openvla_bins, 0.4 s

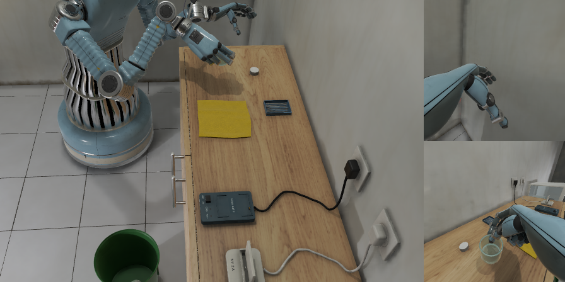R 48 -286 1416, 48 23 85, 61 61 -51, 0, tips 16 79 126, 25 93 127, 7 94 127, -9 65 57, -22 62 51. L 148 -518 1832, 66 69 28, -53 70 -47, 108, tips 16 -23 126, 25 -155 127, 7 -155 127, -11 -156 122, -28 -156 103. Camera 1729, 4 -66 -75

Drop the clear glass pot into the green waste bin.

88 175 85 125 144 147 0 128 128 128 128 128 128 128 128 128 128 128 128 128 128 128 128 128 128 128 128 128 255 128 128 128 128 128 128 128 128 128 128 128 128 128 128 128
